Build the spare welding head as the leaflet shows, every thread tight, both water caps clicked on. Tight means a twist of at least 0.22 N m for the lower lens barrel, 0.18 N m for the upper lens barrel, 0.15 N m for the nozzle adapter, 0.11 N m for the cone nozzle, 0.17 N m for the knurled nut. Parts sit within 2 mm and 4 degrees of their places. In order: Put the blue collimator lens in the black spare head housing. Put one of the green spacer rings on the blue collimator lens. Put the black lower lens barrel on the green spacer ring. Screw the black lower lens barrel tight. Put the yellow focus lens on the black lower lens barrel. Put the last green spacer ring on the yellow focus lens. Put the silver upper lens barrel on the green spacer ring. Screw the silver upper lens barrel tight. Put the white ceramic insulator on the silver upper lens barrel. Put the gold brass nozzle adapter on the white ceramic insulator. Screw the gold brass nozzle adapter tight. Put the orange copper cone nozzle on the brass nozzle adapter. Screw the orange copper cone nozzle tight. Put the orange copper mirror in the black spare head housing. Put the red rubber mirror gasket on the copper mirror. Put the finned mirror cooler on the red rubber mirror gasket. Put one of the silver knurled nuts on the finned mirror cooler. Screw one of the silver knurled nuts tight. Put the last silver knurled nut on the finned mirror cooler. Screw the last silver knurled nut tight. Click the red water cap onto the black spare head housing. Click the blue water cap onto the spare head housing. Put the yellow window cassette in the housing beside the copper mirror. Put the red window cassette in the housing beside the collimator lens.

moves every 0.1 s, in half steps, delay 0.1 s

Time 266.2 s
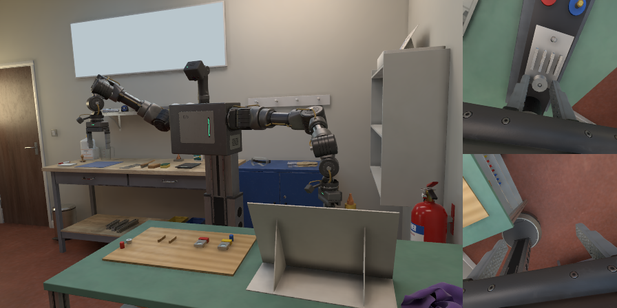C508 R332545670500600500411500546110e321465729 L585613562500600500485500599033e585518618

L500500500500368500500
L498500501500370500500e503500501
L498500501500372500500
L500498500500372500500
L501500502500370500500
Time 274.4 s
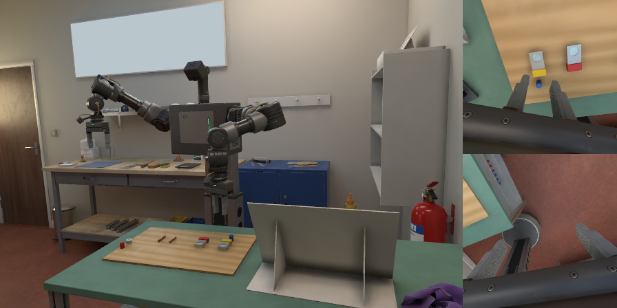C508 R332545670500600500411500546110e321465729 L480603572500600500423500564033e533511589

L370514513498494501500
L370514513499494503500e372496505
L369514511501494502500
L369514511500494500500
L367514512500494500500
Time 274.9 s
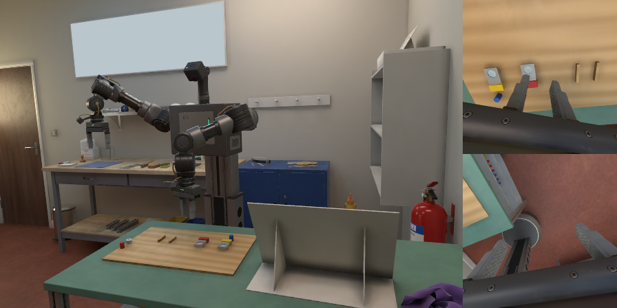C508 R332545670500600500411500546110e322465730 L448607575500600500420500560033e502512588

L370518513498496501500
L382518513498496501500
L398518509498496501500
L422516508
L448516505
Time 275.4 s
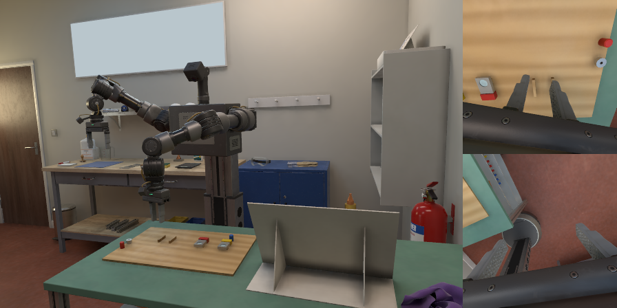C508 R332545670500600500411500546110e322465730 L418611578500600500417500556033e471518598

L472512501
hold
L497502499
hold
L500500500
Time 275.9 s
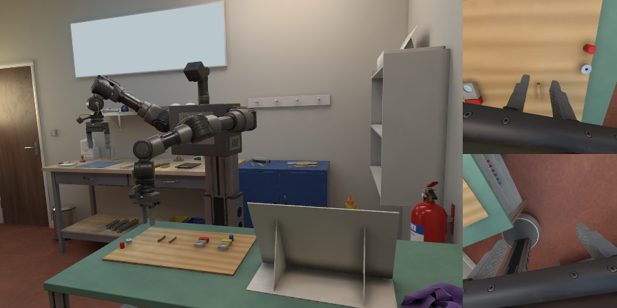C508 R332545670500600500411500546110e322465730 L411613579500600500417500556033e462521603

B500500499
B500500489
B500500471
R498500504 L497498502 B500500454
L494498506 B500500447
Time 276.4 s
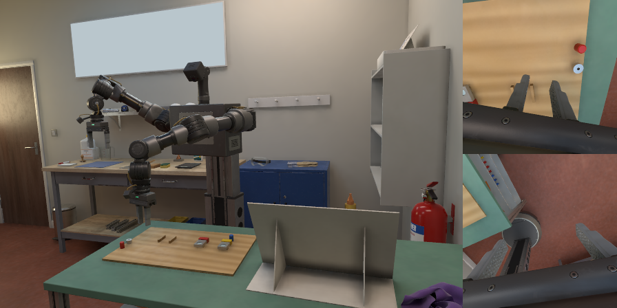C508 R330545676500600500414500551110e322465735 L403614581499600500420500560033e458521603

B500500452
B500500465
B500500485
R508496490 L509502492
R508498490
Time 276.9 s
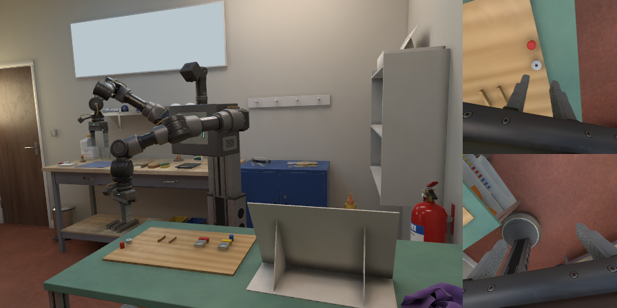C508 R323545695500600500421500561110e324466755 L385613592500600499428500570033e440521606

hold
hold
hold
hold
hold
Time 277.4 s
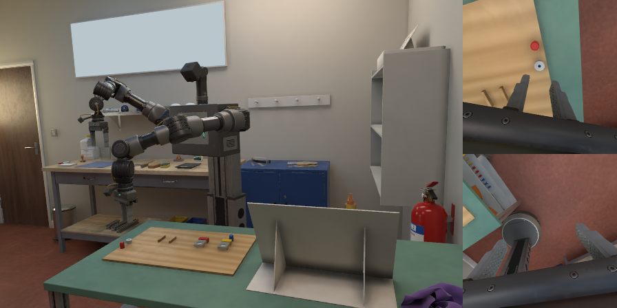C508 R324545694500600500421500561110e324465754 L386613591500600500428500570033e441521606

L502500496
hold
hold
L495516503500496500500
L493536504500492500504
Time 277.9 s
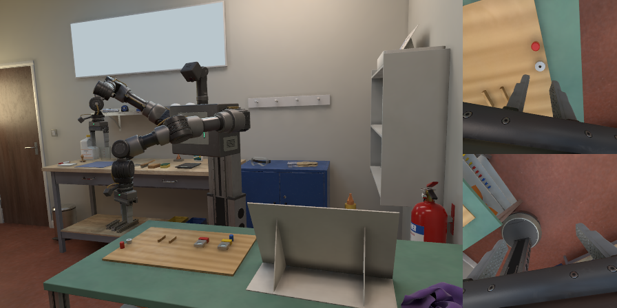C508 R324545693500600500421500561110e324465754 L386614590500600500428500569033e441521606

L497562502500486500500
L500572500500484500500
L500566500500486500500
L498548501500490500500
L498524501
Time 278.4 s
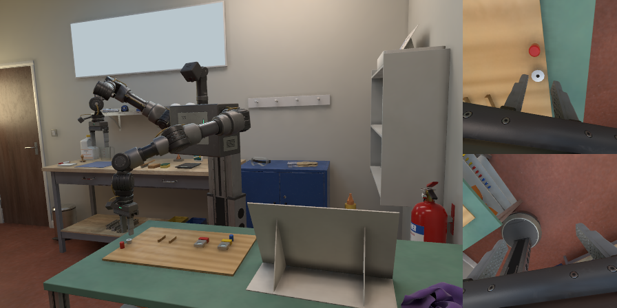C508 R324545693500600500421500561110e324465754 L385628591500600500421500561037e438532611

L500508500
L500500500498500501500
hold
hold
hold
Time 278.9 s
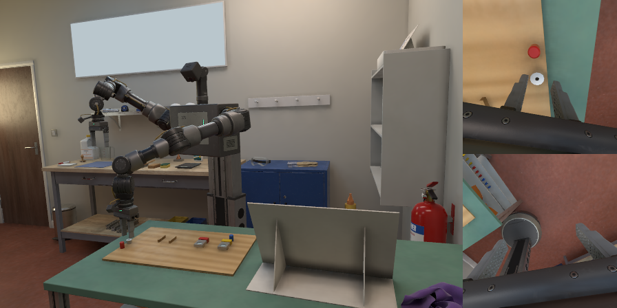C508 R324545693500600500421500561110e324465754 L385630591500600500420500560037e437535612

L503510498
L505520497
L506526498
L503522498
L502514499
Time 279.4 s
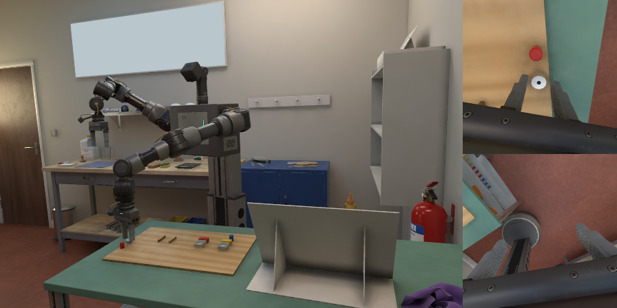C508 R324545694500600500421500561110e324465754 L386633591500600500420500560037e437537613

hold
hold
L500500500500500500462
hold
hold
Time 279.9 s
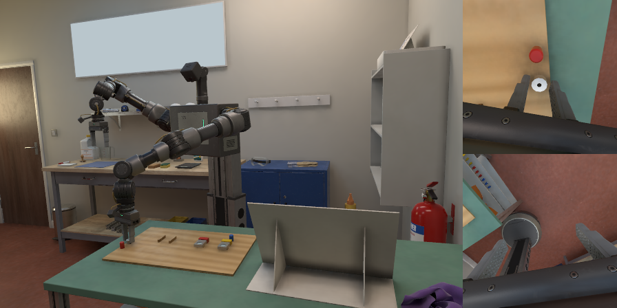C508 R324545694500600500421500561110e324465754 L386635591500600500420500560025e437538614

hold
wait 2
L500488500
L500476500
L500460500
L503456501
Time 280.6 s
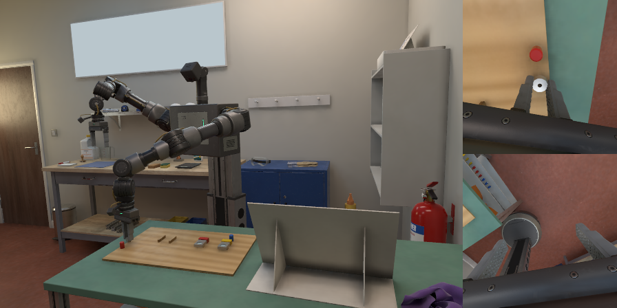C508 R324545693500600500421500561110e324465754 L386632591500600500420500560021e437537613

L502458499
L500472500
L501486502
hold
hold
